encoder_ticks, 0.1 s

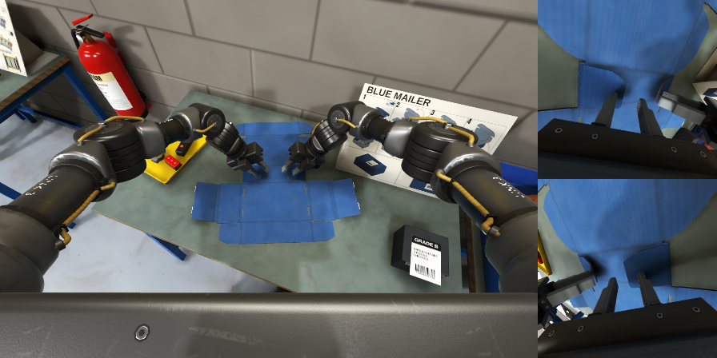R joints 63 13 -88 49 -54 9 -60, 594 -74 40, -2 50 -87, 3 -87 -50, 35. L joints 64 10 -90 52 -50 6 -52, 590 29 42, 1 -50 -86, 2 -86 50, 36. Torso joints 862. Base. Head 0 58. Camera 119 0 744, 53 0 -85, 0 -100 0
2767,2201,1049,2611,1429,2155,1362,35,2771,2166,1020,2641,1475,2122,1461,36,862,0,0,2048,2049,2709

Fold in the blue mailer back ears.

2767,2201,1047,2607,1429,2158,1359,38,2768,2170,1020,2644,1479,2120,1458,36,863,0,0,2048,2049,2708
